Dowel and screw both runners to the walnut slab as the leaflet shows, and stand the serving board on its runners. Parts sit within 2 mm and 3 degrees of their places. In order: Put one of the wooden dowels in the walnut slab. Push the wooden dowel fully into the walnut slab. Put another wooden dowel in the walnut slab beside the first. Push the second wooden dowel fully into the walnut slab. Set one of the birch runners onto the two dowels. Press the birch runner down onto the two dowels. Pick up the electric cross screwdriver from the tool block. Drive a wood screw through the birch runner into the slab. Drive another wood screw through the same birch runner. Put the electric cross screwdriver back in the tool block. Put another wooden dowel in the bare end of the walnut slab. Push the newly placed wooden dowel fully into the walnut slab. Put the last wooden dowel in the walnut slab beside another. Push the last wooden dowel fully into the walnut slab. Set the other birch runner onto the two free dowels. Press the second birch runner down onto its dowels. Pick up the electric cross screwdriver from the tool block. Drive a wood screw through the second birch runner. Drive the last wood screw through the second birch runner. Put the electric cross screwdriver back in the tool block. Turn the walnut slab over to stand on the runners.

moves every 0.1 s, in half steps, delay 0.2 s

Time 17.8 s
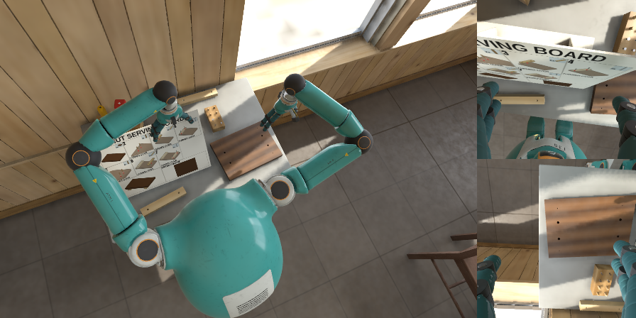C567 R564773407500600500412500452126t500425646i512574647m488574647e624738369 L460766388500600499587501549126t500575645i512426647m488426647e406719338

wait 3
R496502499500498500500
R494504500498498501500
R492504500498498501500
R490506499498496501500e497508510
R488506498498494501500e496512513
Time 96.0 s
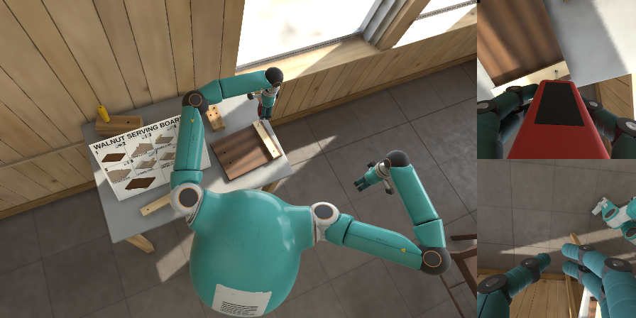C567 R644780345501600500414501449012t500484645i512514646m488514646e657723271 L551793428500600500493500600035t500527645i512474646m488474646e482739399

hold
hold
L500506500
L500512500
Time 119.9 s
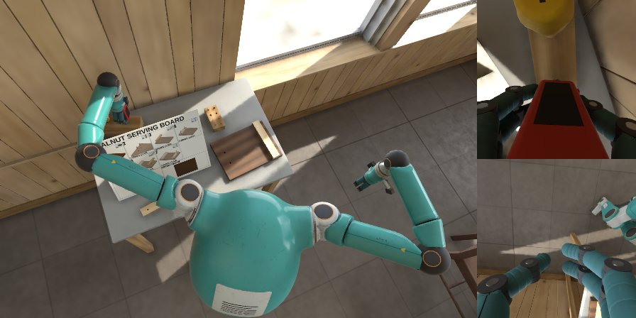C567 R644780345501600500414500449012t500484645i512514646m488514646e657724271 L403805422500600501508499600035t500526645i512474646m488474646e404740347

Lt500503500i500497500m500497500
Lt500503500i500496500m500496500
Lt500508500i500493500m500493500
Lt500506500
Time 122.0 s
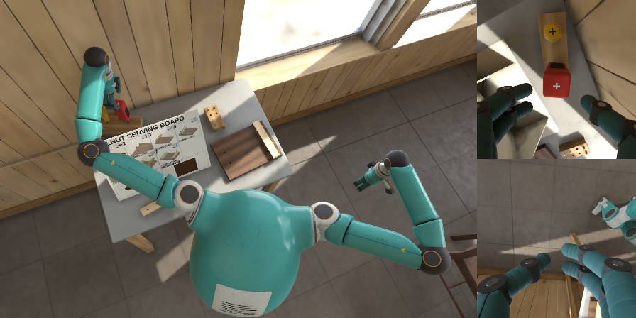C567 R644780345501600500414500449012t500484645i512514647m488514646e657724271 L403773421500600500508499600055t500537645i512465647m488464647e406738350

L500470500
L500476500
L500486500
hold
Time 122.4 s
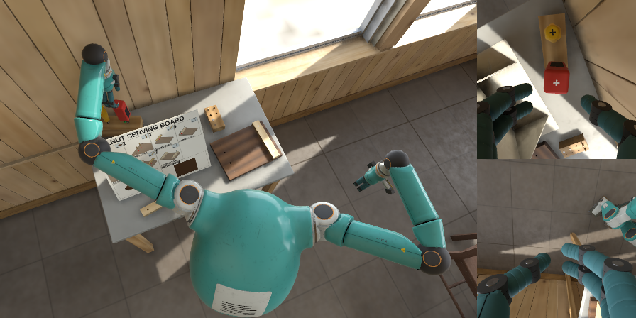C567 R644780345501600500414500449012t500484645i512514646m488514646e657724271 L403768421500600501508499600055t500537645i512465647m488464647e406737351

hold
hold
B500502505
B499508518
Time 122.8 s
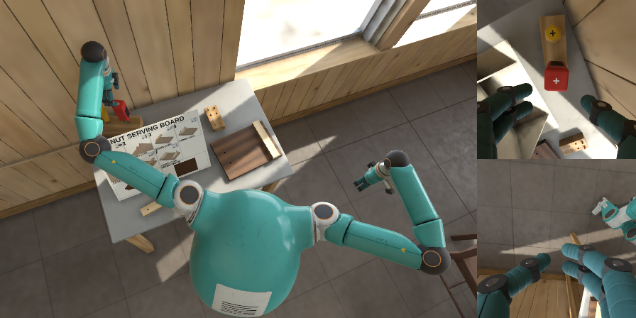C567 R644780345501600500414500449012t500484645i512514646m488514646e657724271 L403766421500600501508499600055t500537645i512465647m488464647e407737352

B499515535
B498520550
B497523560
B497524561
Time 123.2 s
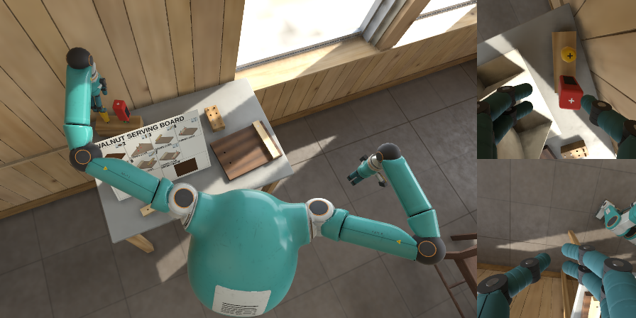C567 R636780353500600500418500443012t500484645i512514647m488514646e655724278 L390766412500600500501500600055t500537645i512465647m488464647e400737345

B498522555
B498518544
B499511527
B500504510
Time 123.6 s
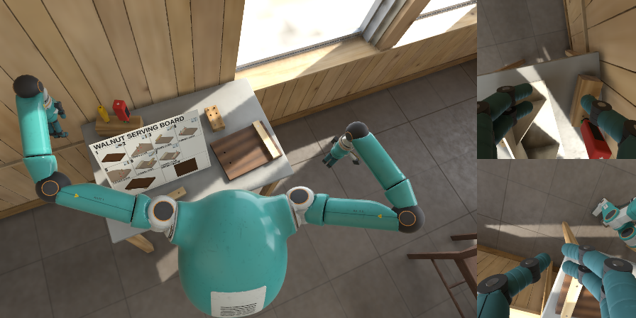C567 R612780371501600500429500429012t500484645i512514646m488514646e645724300 L360767384500600501483499599055t500537645i512465647m488464647e382737321

hold
hold
hold
hold
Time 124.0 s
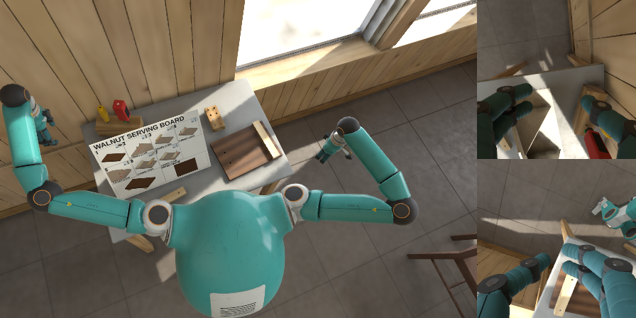C567 R608780373501600500432500427012t500484645i512514646m488514646e641724306 L356766379500600501480499598055t500537645i512465647m488464647e378737313

hold
hold
R483504513500502500500 L517498489t500498500i500502500m500502500
R462510527500504502500 L534496476t500490500i500510500m500510500
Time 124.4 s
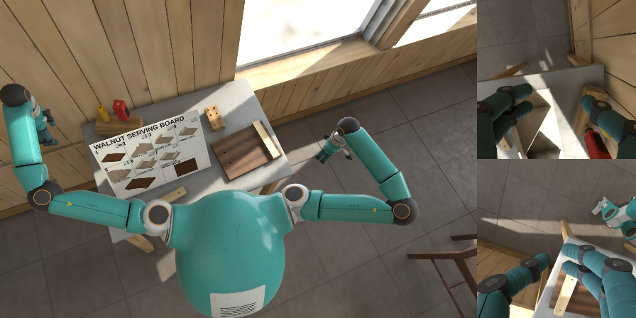C567 R608780373501600500432500427012t500484645i512514646m488514646e641724306 L356767379500600500480500598055t500537645i512465647m488464647e378737314

R443516542500506502500 L550494463t500488500i500512500m500512500
R429520553502508502500 L565492454t500488500i500512500m500512500
R420522559502508502500 L575490449t500488500i500512500m500512500
R418522560502508502500 L579490447t500488500i500512500m500512500
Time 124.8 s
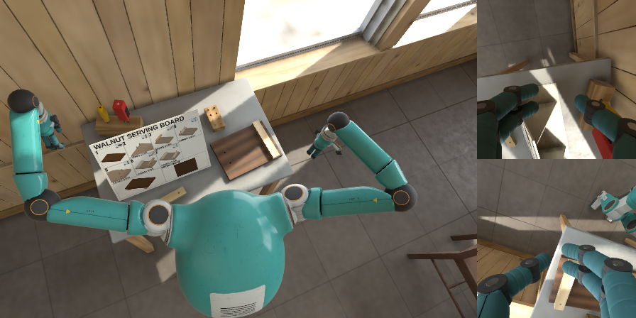C567 R599783380500600500429500429012t500484645i512514647m488514646e643725317 L364766373499600501480499598037t500528646i512473647m488473647e378737307

R416524560502508504500 L579490445t500496499i500503499m500503499
R416524560502510504500 L579490445498500498500t500486494i500511496m500511496
R416522560502510502500e454574629 L579490447t500498499i500502499m500502499
R416522560502508502500 L577490447t500487495i500511497m500511497
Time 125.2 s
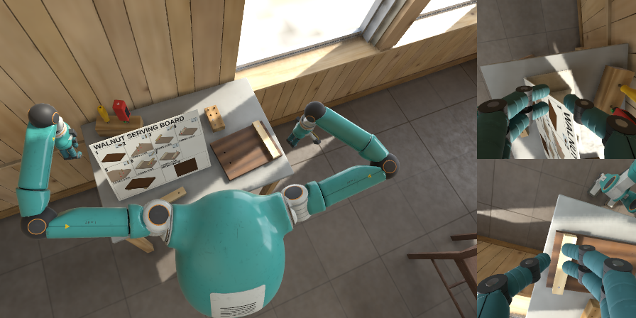C567 R580788393498600502425499434012t500484645i512514647m488514647e644739347 L381763361499600501480499598016t500517645i512484646m488484646e378736294

R416522560502508502500 L573492447t500481491i500516494m500516494
R418524560502508502500 L569492451t500504502i500498501m500498501e508492469
R418524560502508502500 L554492464t500498501i500503500m500503500e510486475
R418522560502510504500 L534494476t500510506i500493504m500493504e509488483
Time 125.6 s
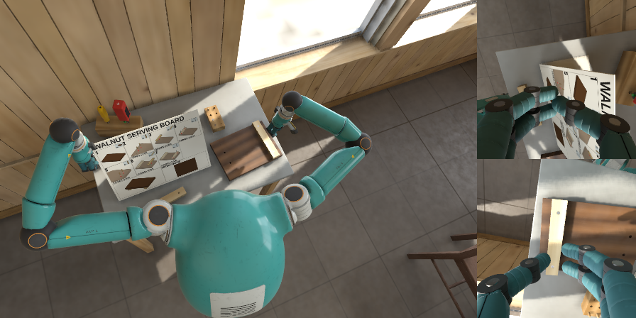C567 R562792406496600502420498440012t500484645i512514647m488514647e632754373 L398761350499600500480499598000t500502639i512495643m488495642e380737286

R418522560502510504500 L517498489e505494492
R418522560504508504500 Lt500507503
R418524560504508504500 L500500500
R420522561504508504500
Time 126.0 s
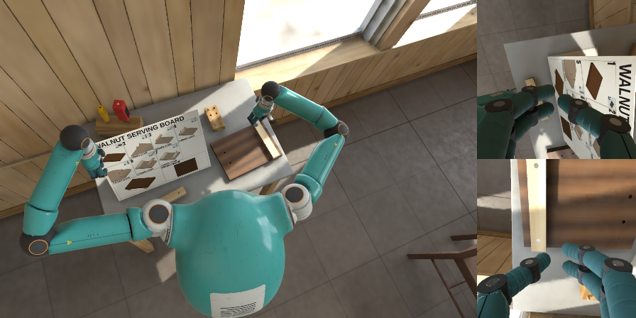C567 R543797420495600503416497446012t500484645i512514647m488514647e615760388 L405760345499600500480500598005t500511645i512489646m488489646e381735282

R420522561502508502500 L500500500
R420522559502508502500
R418522560504508504500
R420520561504508504500
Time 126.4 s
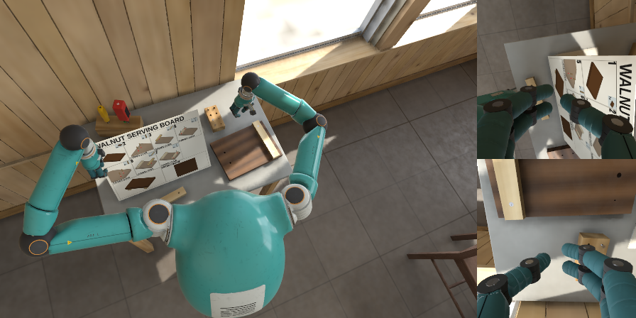C567 R525803433493600504413496451012t500484645i512514647m488514647e596764397 L405760345500600500480500598008t500513645i512488647m488488647e382735282

R422520561504510504500
R422522561504508504500
R437528550502506504500
R456536535502506504500
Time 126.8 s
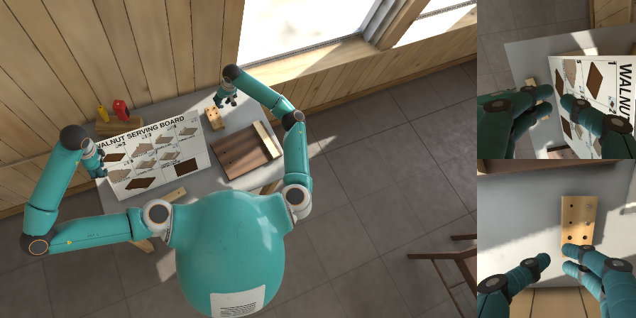C567 R507807445492599506410495458012t500484645i512514647m488514647e575765401 L405760345500600500480500598008t500513645i512488647m488488647e382735282

R477540522
R493538511e492510499
R500522504502500500500
hold
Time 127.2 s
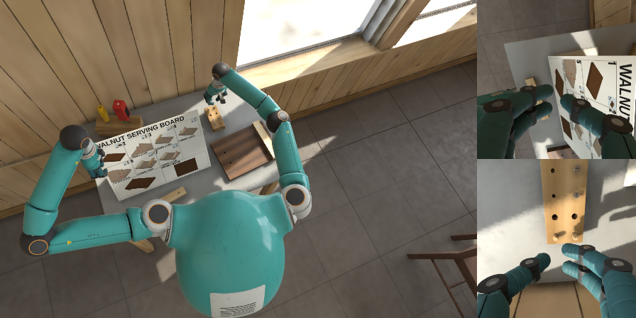C567 R498815452490599506408494460012t500484645i512514647m488514647e561767400 L405760345500600500480500598008t500513645i512488647m488488647e382735282

hold
R500500500
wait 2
R502500500
L502500500
hold
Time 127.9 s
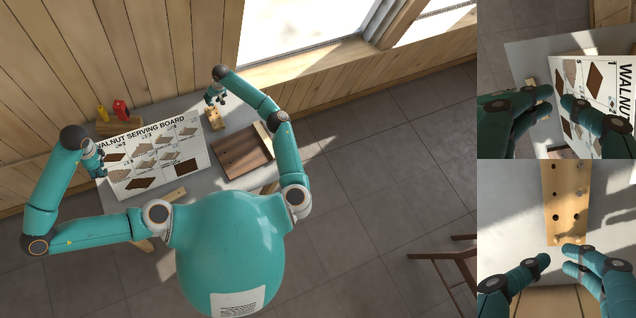C567 R498817452490599507408494460012t500484645i512514647m488514647e561767400 L405760345500600500480500598008t500513645i512488647m488488647e382734282

hold
hold
R500512496
R498524494500502500500
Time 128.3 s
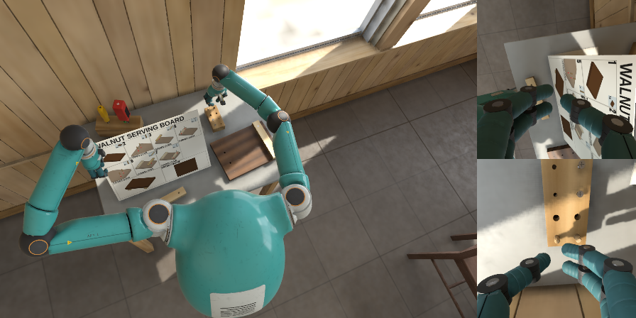C567 R498817452490599507408494460012t500484645i512514647m488514647e561767400 L405760345500600500480500598008t500513645i512488647m488488647e382734282

R498526496
R498524496
R500522498
R500520500
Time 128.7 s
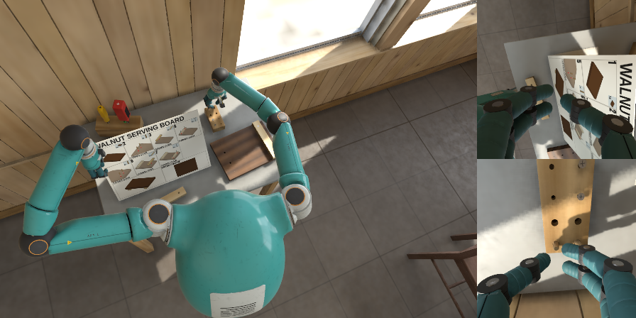C567 R498822451490599507408494461012t500484645i512514647m488514647e562769400 L405760345500600500480500598008t500513645i512488647m488488647e382734282

hold
hold
hold
R500502500
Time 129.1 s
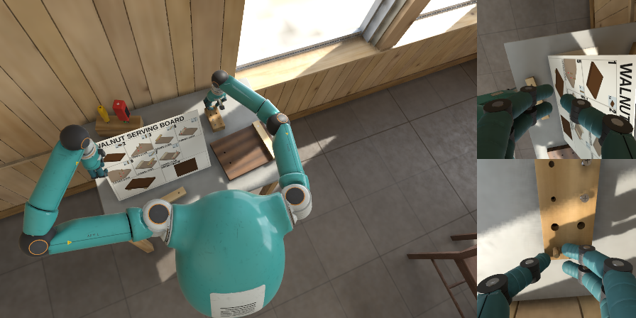C567 R498825451490599507408494461012t500484645i512514647m488514647e562771400 L405760345500600500480500598008t500513645i512488647m488488647e382734282

R500504500
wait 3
Rt500505500i500495500m500495500
hold
Ri500495500m500495500
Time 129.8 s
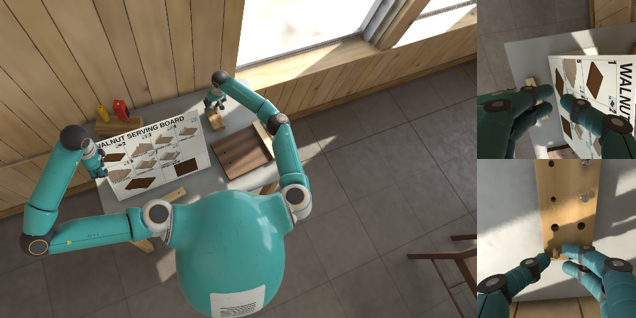C567 R498825451490599507408494461012t500484645i512514647m488514647e562772400 L405760345500600500480500598008t500513645i512488647m488488647e382734282

Rt500505500i500495500m500495500
Rt500505500i500495500m500495500
Rt500501500i500499500m500499500
Rt500502498i500497498m500499499
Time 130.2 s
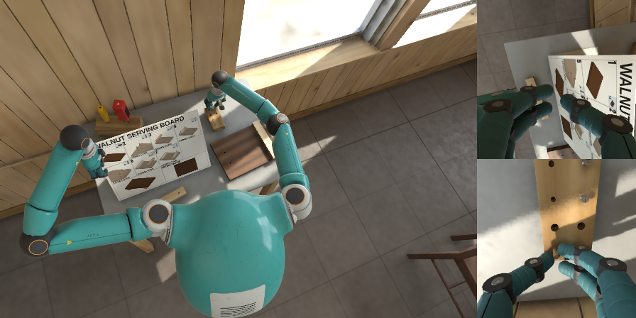C567 R498825451490599507408494461003t500489645i512510647m488509647e562772400 L405760345500600500480500598008t500513645i512488647m488488647e382734282

Rt500503498i500496498m500499499
Rt500505498i500494498m500497499
hold
Rt500503499i500495498
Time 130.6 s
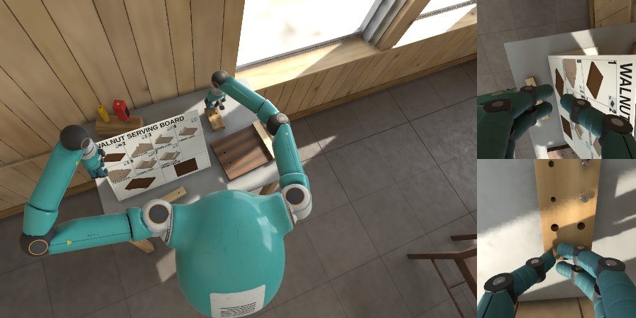C567 R498825451490599507408494461000t500491645i512509647m488506646e562772400 L405760345500600500480500598008t500513645i512488647m488488647e382734282

hold
hold
Rm500501500
R500494500
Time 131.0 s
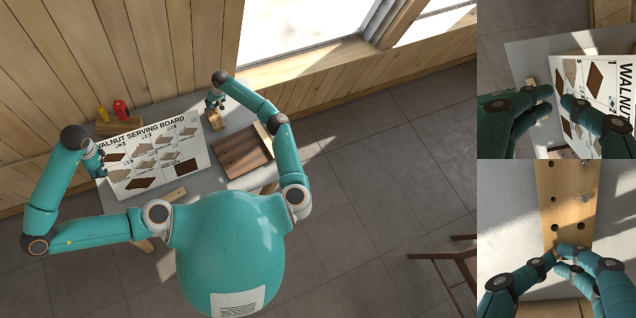C567 R498825451490599507408494461000t500491645i512509647m488504645e562772400 L405760345500600500480500598008t500513645i512488647m488488647e382734282

R498480500
R498470500
R500470500
R500478500
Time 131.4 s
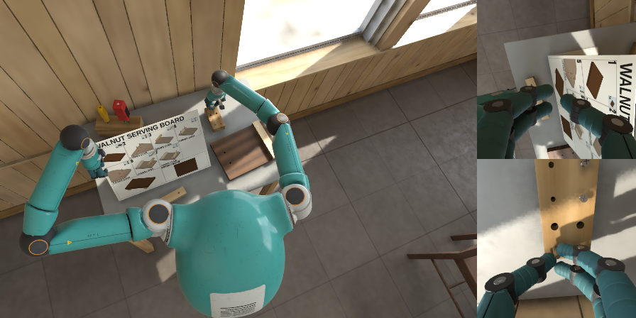C567 R498824451490599507408494461000t500491645i512509647m488504645e562771400 L405760345500600500480500598008t500513645i512488647m488488647e382734282

hold
hold
hold
R502482494
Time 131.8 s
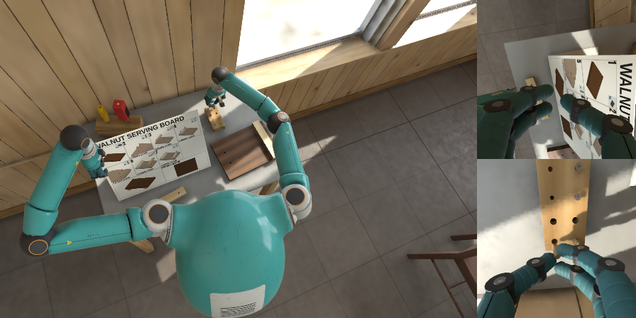C567 R498819451490599507408494461000t500491645i512509647m488505646e562769400 L405760345500600500480500598008t500513645i512488647m488488647e382734282

R505464484500498500500
R508468465500486500500
R511484447500474500500
R516496433498468500500
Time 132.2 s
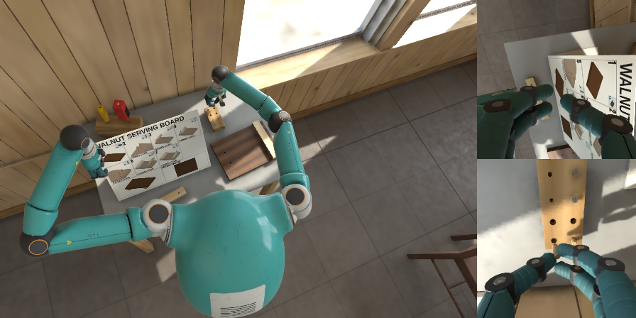C567 R498815449490599507408494461000t500491645i512509647m488505646e563767401 L405760345500600500480500598008t500513645i512488647m488488647e382734282

R517502425498464498500e554508498
R519504423498464498500e550506497
R517504423498466498500m500499500
R517502421498464500500t500504499i500494498
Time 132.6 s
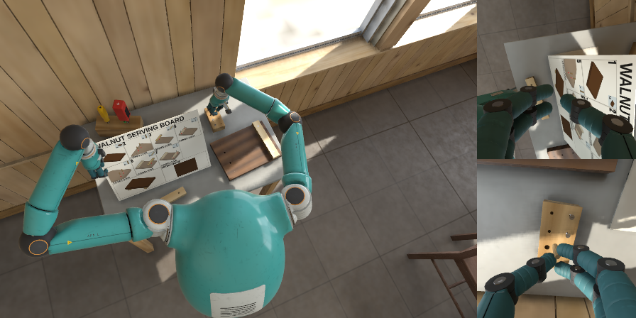C567 R501813436489599506420495440000t500491645i512509647m488505646e574769401 L405760345500600500480500598008t500513645i512488647m488488647e382735282

R519504421496464500500
R519504423496464500500t500505498m500498499
R517502423498466500500i500493497
R517502423498466500500t500504499i500494498m500499500
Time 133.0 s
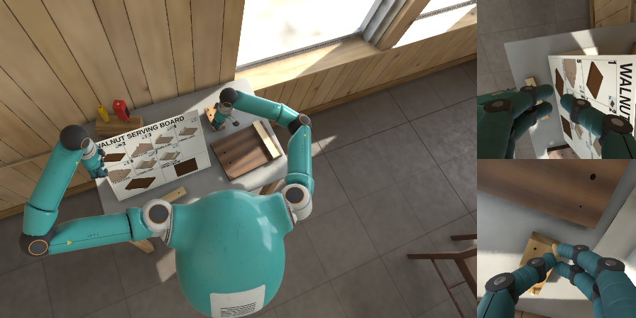C567 R506814418488599502439495421000t500491645i512509647m488504646e584771399 L405760345500600500480500598008t500513645i512488647m488488647e382734282

R515504427498466500500t500502499i500495498m500501500
R514516441498472500500
R509526459498480500500m500501500
R505534478
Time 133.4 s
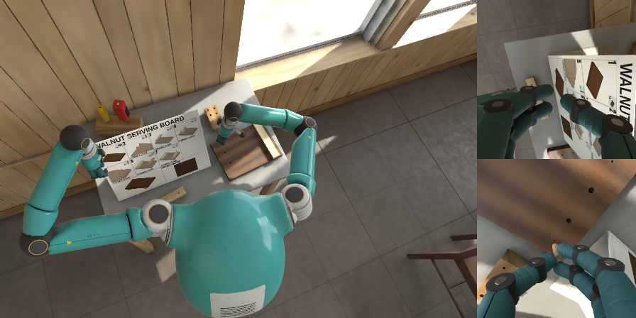C567 R510814401488599499461494408000t500491646i512509647m488503645e590773398 L405760345500600500480500598008t500513645i512488647m488488647e382734282

R501534492
R500522498
hold
hold
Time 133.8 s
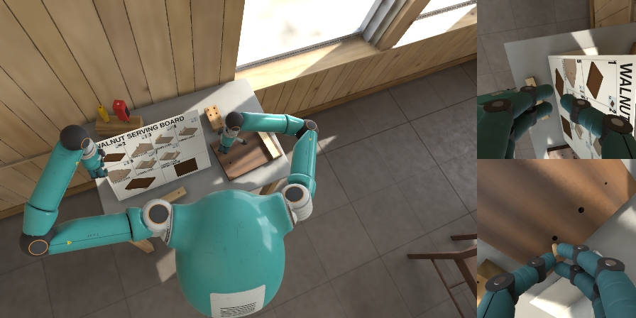C567 R511821395488599497470494405000t500491645i512509647m488504645e592777397 L405760345500600500480500598008t500513645i512488647m488488647e382734282

hold
R502504502496500498500
R502510502492500499500
R502512502492500499500
